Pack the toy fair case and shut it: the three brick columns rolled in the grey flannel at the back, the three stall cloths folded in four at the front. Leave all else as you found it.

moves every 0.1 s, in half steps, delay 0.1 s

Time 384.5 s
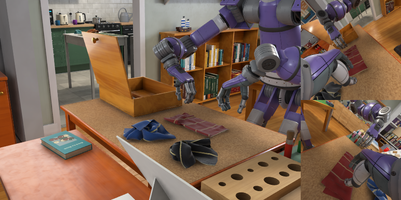C517 R535590544500600499569499428039t515519624i521574625m504574625r487575622e544549626 L574586500500600500569501428031t515476625i521430625m504430625r487430622e660551485

hold
hold
L500500500
R500500500500502500500t500498500i500502500m500502500r500502500
R501502503502508501500t500497500i500503500m500503500r500503500
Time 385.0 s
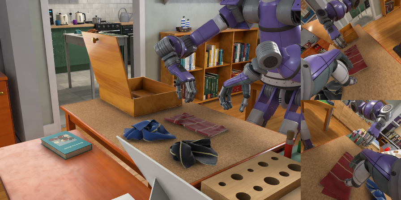C517 R535590543500600500569500427040t515519624i521574625m504574625r487575622e543549626 L574585500500600500569500428031t515476625i521430625m504430625r487430622e660551485

R501502503502514504500e497496515
R500506507506522506500
R500508507506530509500
R501510510506534509500
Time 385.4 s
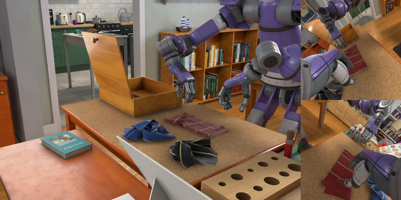C517 R535591545496600504557505418045t515517624i521577625m504577625r487577622e543549630 L574585499500600500570500428031t515476625i521430625m504430625r487430622e660551485

R500508507506536509500
R499508509506536509500
R501508510506536509500
R499508509506534509500
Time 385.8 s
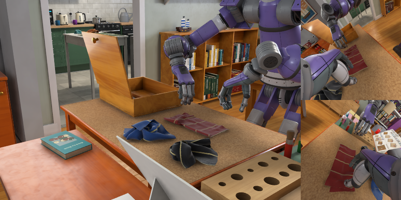C517 R535592547491599510533512407045t515517624i521577625m504577625r487577622e545550635 L574585500500600501570500428031t515476625i521430625m504430625r487430622e660551485

R499510509508534510500
R500510507508536510500
R500508507508536510500
R500508507506534509500
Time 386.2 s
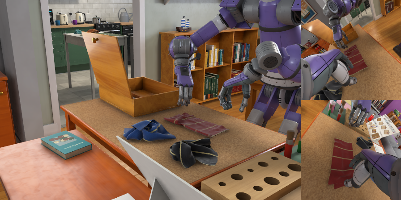C517 R534594549488598517508519402045t515517624i521577625m504577625r487577622e546552636 L574585500500600500569500428031t515476625i521430625m504430625r487430622e660551485

R499508509506534509500
R499508509506534509500
R499510509508536510500
R499510509508536510500
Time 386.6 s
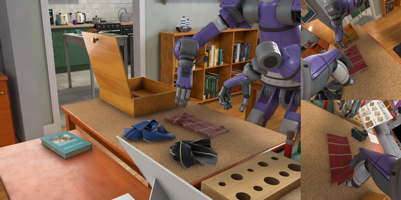C517 R534596551487596525482523404045t515517624i521577625m504577625r487577622e548554635 L574585500500600500569500428031t515476625i521430625m504430625r487430622e660551485

R499508509508536510500
R499508509508534510500
R499510509508534510500
R497510508508534510500
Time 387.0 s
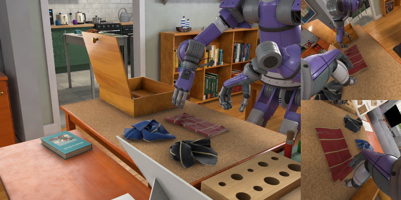C517 R534597553488593533458525413045t515517624i521577625m504577625r487577622e550557632 L574585500500600500569500428031t515476625i521430625m504430625r487430622e660551485

R497510508508536510500
R497508508506534509500
R499508509506534509500
R499508509508534510500
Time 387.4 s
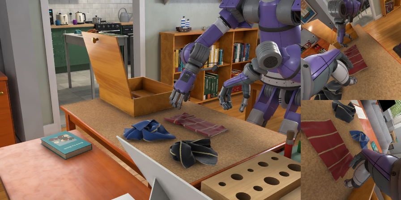C517 R533599555491591540436526428045t515517624i521577625m504577625r487577622e552560628 L574585500500600500569500428031t515476625i521430625m504430625r487430622e660551485

R499510509508534510500e506506473
R499512509506530509500
R499514509506522506500
R502520511503512502500
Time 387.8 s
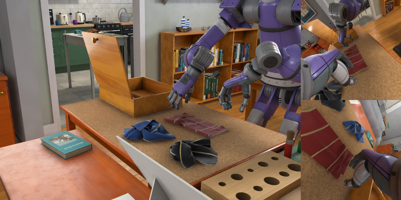C517 R533601557495589546421524444045t515517624i521577625m504577625r487577622e554561623 L574585500500600500569500428031t515476625i521430625m504430625r487430622e660551485

R501522513
R501520510
R502514508
R501510506 L500500500
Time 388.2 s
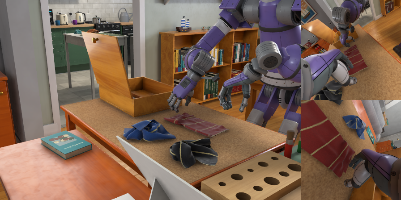C517 R534605559496588547419525446045t515517624i521577625m504577625r487577622e555562625 L574585500500600500570500428031t515476625i521430625m504430625r487430622e660551485

hold
hold
hold
R498498496495496504500
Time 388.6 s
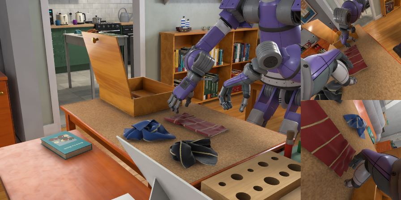C517 R534606559496588547419525446045t515517624i521577625m504577625r487577622e555563626 L574585500500600500570500428031t515476625i521430625m504430625r487430622e660551485

R496498495489490505500
R494500491486484507500
R492500490481480511500
R492502490478476512500
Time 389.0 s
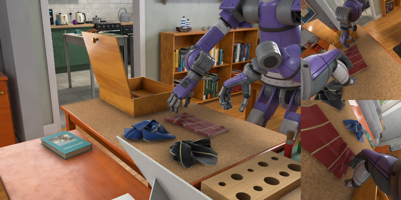C517 R532606557486592537424514436045t515517624i521577625m504577625r487578622e555562631 L574585500500600501570500428031t515476625i521430625m504430625r487430622e660551485

R491502492478476512500
R491502492479478510500
R491504492482480509500
R491506492486486507500
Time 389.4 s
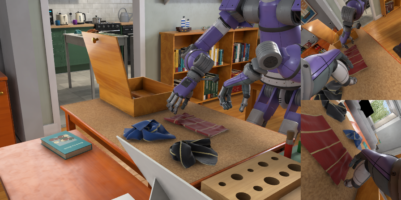C517 R530606555475595520435499424045t515517624i521577625m504577625r487578622e555562640 L574585500500600501570500428031t515476625i521430625m504430625r487430622e660551485

R493510493491490503500
R492514494
R492518494
R493514496499500502500
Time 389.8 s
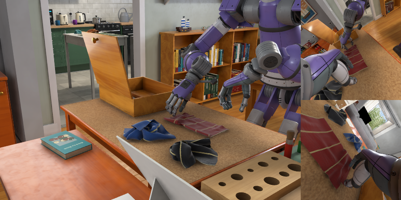C517 R528609553473595515439495421045t515517624i521577625m504577625r487578622e556562641 L574585500500600500570500428031t515476625i521430625m504430625r487430622e660551485

R497510498
hold
hold
hold
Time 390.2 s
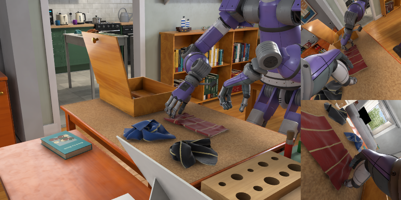C517 R528610553472595514439494421045t515517624i521577625m504577625r487578622e556562641 L574585500500600500569500428031t515476625i521430625m504430625r487430622e660551485

R498502499
R497506501501500498500
R496508499
R497508501
Rt501500500
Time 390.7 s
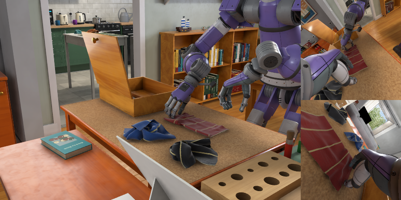C517 R527611553472595515439495421046t514516624i521577625m504577625r487578622e556562641 L574585500500600500570500428031t515476625i521430625m504430625r487430622e660551485

R499506502
R499504502
hold
Rt502501501
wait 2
R497504501500502500500t502495500i500506500m500506500r500506500
R496504499500504500500t502488500i500511500m500511500r500511500
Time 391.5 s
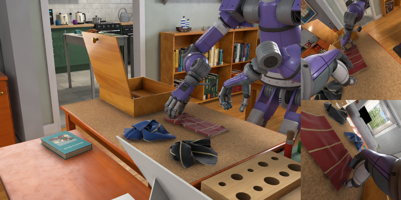C517 R527611553473595515438495421047t515516625i521578625m504578625r487579622e556562640 L574585500500600500569500428031t515476625i521430625m504430625r487430622e660551485

R494504498500506500500t502486499
R494504498500508500500t502486499
R494504498500508500500t502490499
R494502498500508500500t502493500
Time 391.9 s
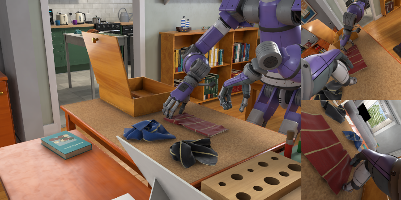C517 R526611552474595517435495424069t515503624i521587625m504588625r487588622e556563639 L574585500500600500569500428031t515476625i521430625m504430625r487430622e660551485

R494502498500508500500t502496500
R494502498500508500500t502498500
R495502497499506502500t500505501i500497500m500499500r500496500
R497502498499504502500t500514501i500494500m500497500r500494500
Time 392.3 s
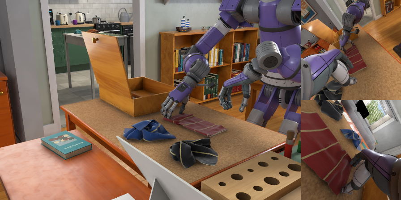C517 R525611552475595518431495428073t515499624i521587625m504588625r487588622e557563637 L574585500500600500569500428031t515476625i521430625m504430625r487430622e660551485

R500504500t501521500i500490500m500495499
R499504502t502521500i500491500
Rt502513499m500495500r500495500
Ri500495499m500494500r500492500
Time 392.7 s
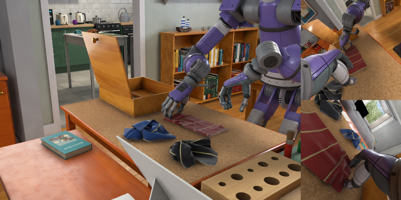C517 R525611552475595518430495428047t514517624i521577625m504583625r487582622e557564636 L574585500500600500570500428031t515476625i521430625m504430625r487430622e660551485

Rm500493500r500491500
Rt501501500i500497500m500495500r500492500
Rm500497500
Rt501499501r500496500
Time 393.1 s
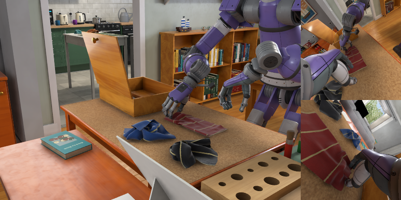C517 R525611552475595518430495428041t514519624i521574625m504576625r487572622e557564636 L574585500500600500570500428031t515476625i521430625m504430625r487430622e660551485

R500502500501500498500t501500500m500498500
Ri500499500r500498500
R498502499502502497500r500498500
R498502499502502497500
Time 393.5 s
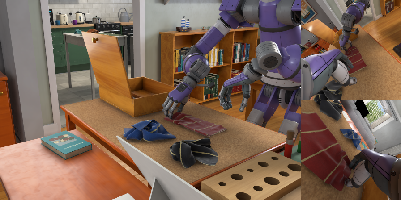C517 R525611552476595519430497429040t514519624i521573625m504574625r487569622e557564636 L574585500500600500569500428031t515476625i521430625m504430625r487430622e660551485

R499502502504502498500
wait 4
Rt500498501i500500501r500501500
Rt500493501i500507501m500506501r500509501
Rt500487501i500515501m500514501r500518501
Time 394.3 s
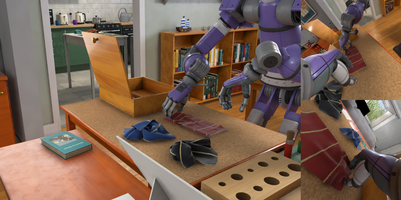C517 R525611552477595520429498429040t514518624i521573625m504574625r487569622e556563635 L574585500500600500569500428031t515476625i521430625m504430625r487430622e660551485

R500504500t501485500i500518500m500517501
Ri501517499r500514499
Ri501512498m500506499r500509499
R500502500i501509499
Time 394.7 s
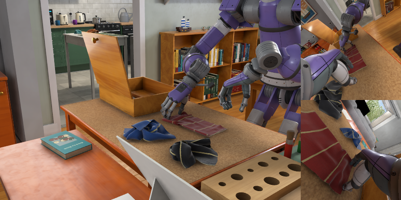C517 R525611552477595521429498429072t515503625i520590625m504591626r487588622e556564635 L574585500500600500569500428031t515476625i521430625m504430625r487430622e660551485

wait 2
Ri501500500
Ri501499500
R500502500i501498500
Ri500497500
hold
Ri500497501
Ri500497501
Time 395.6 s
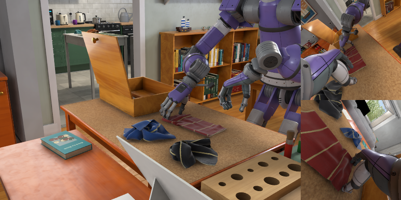C517 R525611552477595521429498429076t515502625i521593625m504592625r487592622e556564635 L574585500500600500570500428031t515476625i521430625m504430625r487430622e660551485

Ri500497501
Ri500496501
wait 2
Ri500499500
Rt500504500i500498500m500498500r500496500
Rt500509500i500496500m500497500
Rt500512500i500494500m500496500r500496500
Rt500508500m500496500r500496500
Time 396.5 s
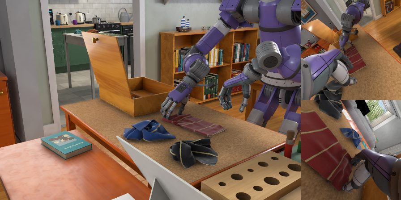C517 R525611552477595521429498429067t515508625i521590626m504589625r487588622e557564635 L574585500500600500569500428031t515476625i521430625m504430625r487430622e660551485

Rm500496500r500495500
Ri500496500m500496500r500494500
Rt501500500r500495500
Rr500498500
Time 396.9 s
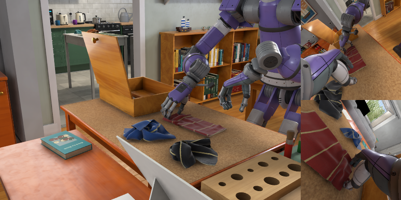C517 R525611552477595521429498429059t514512625i520587625m504585625r487582622e557564635 L574585500500600500569500428031t515476625i521430625m504430625r487430622e660551485

Rt501495500i501502500m500504500r500505500
Rt500488500i501508500m500510500r500513500
Rt500485500i501510500m500513500r500516500
Rt500487500i500510500
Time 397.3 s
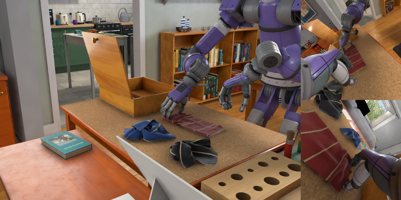C517 R525611552477595521429498429076t514502625i521593625m504593625r487593622e557564635 L574585500500600500569500428031t515476625i521430625m504430625r487430622e660551485

Ri500507499
hold
Rt500501500i501503500
Ri501498501m500498501r500497500
Rt500507501i500494501m500497500r500494500
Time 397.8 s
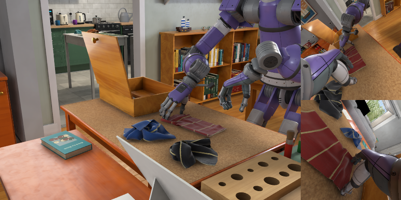C517 R525611552477595521429498429088t515496625i521600625m504597625r487598622e557564635 L574585500500600500569500428031t515476625i521430625m504430625r487430622e660551485

Rt500511501i500491501m500496500
Rt500511502i500491501m500496500r500496500
Rt501506500r500497500
Rt501501500i500497500r500497500
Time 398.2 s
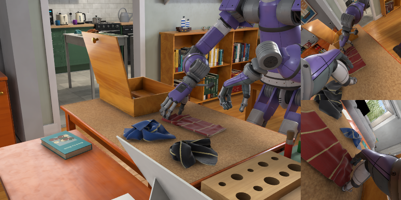C517 R525611552477595521429498429072t514505626i520592626m504593625r487591622e556563635 L574585500500600500570500428031t515476625i521430625m504430625r487430622e660551485

Rt501498499i501500500
Ri501500500r500498500
Rt501497500r500498500
Rt501498500
Rt500498500
hold
R500498500
R500494500t500499500
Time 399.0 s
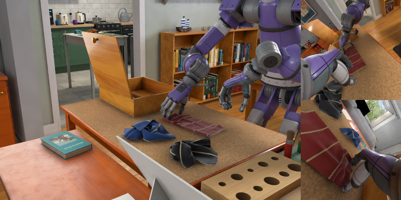C517 R525611552477595521429498429076t515501625i521592626m504592625r487588622e556563635 L574585500500600500569500428031t515476625i521430625m504430625r487430622e660551485

R500486500
R500476500
R500470500500498500500i500501500
R501472498499492497500t500496499i500506499m500505500r500510500
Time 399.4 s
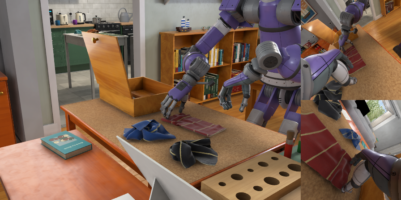C517 R525608552477595521429498429077t515500625i521592626m504592625r487588622e555563635 L574585500500600500569500428031t515476625i521430625m504430625r487430622e660551485

R502474497501484496500
R504480493500476493500
R507484493498470492500
R507486493498466492500
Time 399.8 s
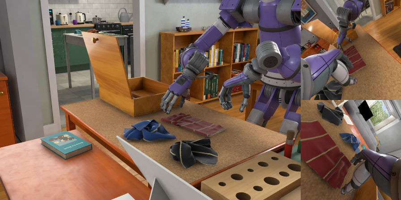C517 R526603551478596518439501421086t514496624i521598625m504597625r487598622e553559638 L574585500500600500570500428031t515476625i521430625m504430625r487430622e660551485

R507486493498464492500
R507486490499464490500
R508488491498464489500
R506486492499464490500
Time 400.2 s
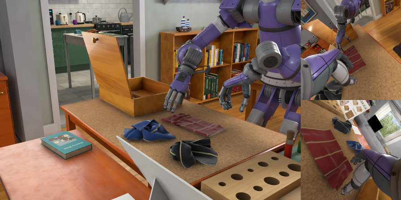C517 R527600549480597511461503408086t515496624i521598625m504597625r487598622e549555641 L574585500500600500570500428031t515476625i521430625m504430625r487430622e660551485

R508488491499462490500
R508488491499464490500
R508488491499464490500
R507486490499464490500e479472496
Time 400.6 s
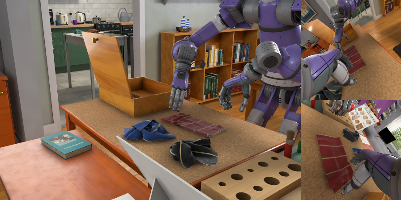C517 R529597547485599506487504401086t515496624i521598625m504597625r487598622e546550642 L574585500500600500570500428031t515476625i521430625m504430625r487430622e660551485

R506488492499464490500
R507488493499464490500
R508488491499464490500
R507486490501464488500
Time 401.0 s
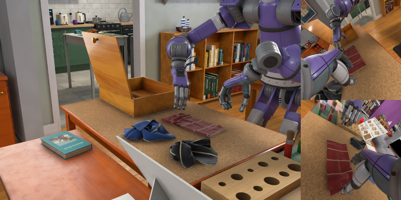C517 R531595545490599503514504401086t515496624i521598625m504597625r487598622e542546639 L574585500500600500569500428031t515476625i521430625m504430625r487430622e660551485

R507486490501464488500
R507486490498464489500
R508490491498466492500
R506492492500474493500
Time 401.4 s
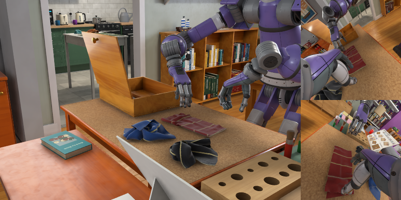C517 R532592543498600500539501408086t515496624i521598625m504597625r487598622e540544634 L574585500500600500569500428031t515476625i521430625m504430625r487430622e660551485

R503494495499482494500
R501496498
hold
hold
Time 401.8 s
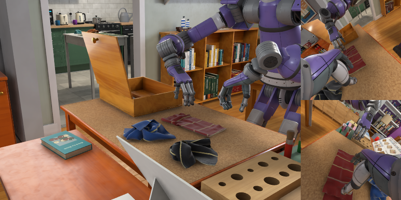C517 R533591542501600500549499413086t515496624i521598625m504597625r487598622e540544632 L574585500500600500569500428031t515476625i521430625m504430625r487430622e660551485

hold
R503506495500496500500t500505500i500494500m500496500r500496500
R508514491500494500500t500511500i500488500m500490500r500491500
R512522486502492501500t500512500i500487500m500488500r500489500
R514528483502488501500t500512500i500487500m500488500r500489500
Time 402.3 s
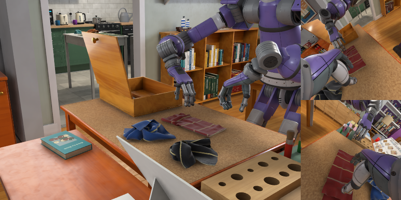C517 R534593541500600500551499414072t515503624i521589625m504591625r487592622e541545629 L574585500500600500570500428031t515476625i521430625m504430625r487430622e660551485

R516530479500486500500t500512500i500487500m500488500r500489500
R516530479500488500500t500511500i500493500m500488500r500488500
R515530481500488500500t500508500i500495500m500495500r500495500
R515530481500488500500t500502500i500497500m500496500r500495500
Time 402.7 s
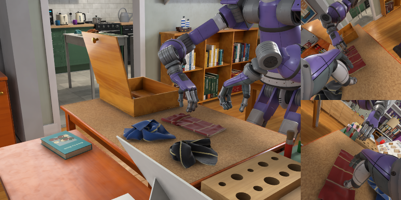C517 R537599536500600500558500419044t515517624i521576625m504576626r487578622e542547623 L574585500500600500569500428031t515476625i521430625m504430625r487430622e660551485

R515530481500488500500t500498500i499500500m500499500
R515528481500488500500t501506499i500496500m500496499
R514524483500490500500t500501500i500499500m500499500
R511518488500492500500t501507499i500496499m500498499
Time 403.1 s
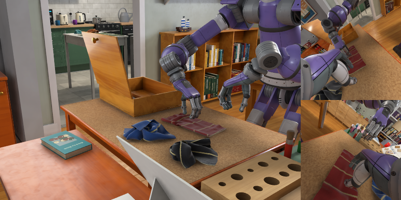C517 R540605533500600500565500424038t515520624i521573625m504573625r487575622e544549617 L574585500500600500569500428031t515476625i521430625m504430625r487430622e660551485

R504510493t500499500i500501500m500501500
hold
hold
hold
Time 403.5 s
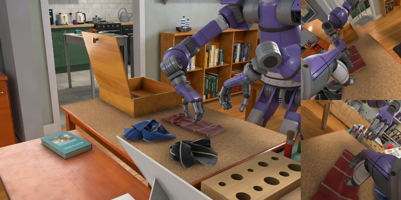C517 R541606531500600500567500426038t515520624i521574625m504573625r487575622e545550616 L574585500500600500569500428031t515476625i521430625m504430625r487430622e660551485

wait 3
R499502502
R499506502499500502500
R499512502
R500514500
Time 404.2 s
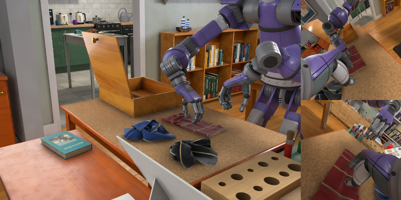C517 R541608532500600500567500426038t515520624i521574625m504573625r487575622e545550616 L574585500500600500570500428031t515476625i521430625m504430625r487430622e660551485

R500514500
R500512500
R500510500
R500508500
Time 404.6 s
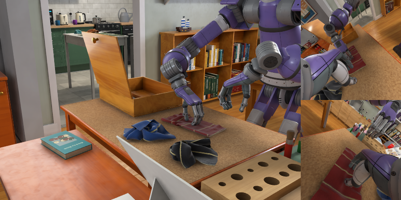C517 R541610532500600500567500426038t515520624i521574625m504573625r487575622e546551616 L574585500500600500570500428031t515476625i521430625m504430625r487430622e660551485

hold
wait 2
R500502500
R500504500
R500506500
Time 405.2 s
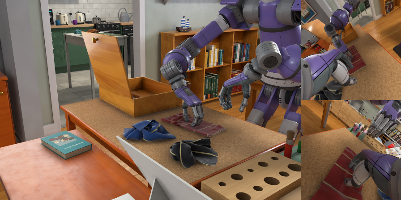C517 R541611532500600500567500426038t515520624i521574625m504573625r487575622e546551615 L574585500500600500569500428031t515476625i521430625m504430625r487430622e660551485

R500508500
R500508500
Rt499500501
Rm500501501
hold
Ri500500501
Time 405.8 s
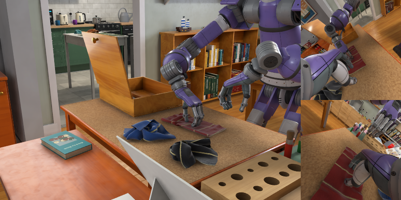C517 R541611531500600500567500426038t516520625i521573625m504573625r487575622e546551615 L574585500500600500570500428031t515476625i521430625m504430625r487430622e660551485

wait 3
Ri500501500
Rt499506500i500494500m500495500r500494500
R499508502
Rt500507500i500494500m500495500r500494500
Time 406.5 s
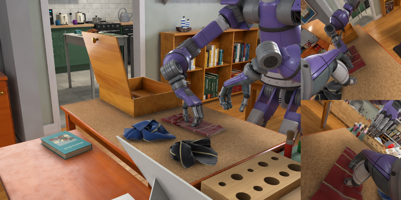C517 R541611531500600500567500426035t515521625i521571626m504571625r487572622e546551615 L574585500500600500569500428031t515476625i521430625m504430625r487430622e660551485

Rt500507500i500493500m500495500r500494500
R500506500t500507500i500493500m500495500r500494500
Rt500508499i500493499m500495500r500494500
Rt500508499i500493499m500495500r500494500
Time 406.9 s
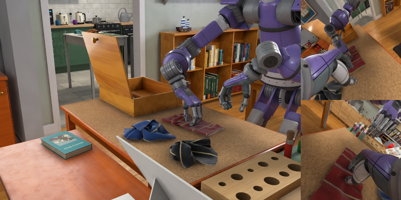C517 R541611531499600500567500426022t515527625i521563626m504565625r487564622e546551615 L574585500500600500569500428031t515476625i521430625m504430625r487430622e660551485

Rt500508499i500493500m500495500r500494500
Rm500495500r500494500
Rt500505500i500495500m500495500r500494500
R501508503t500505500i500493499m500495500r500494500
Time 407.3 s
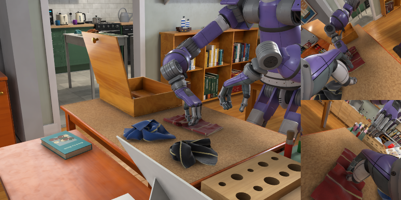C517 R541611531500600500567500426009t515534625i521556626m504559625r487557622e546551615 L574585500500600500570500428031t515476625i521430625m504430625r487430622e660551485

Rt500506500i500493499m500495500r500494499
Rt500503499i500493499m500494500r500494499
R499508502i500493498m500494499r500494500
Rm500494499r500496500
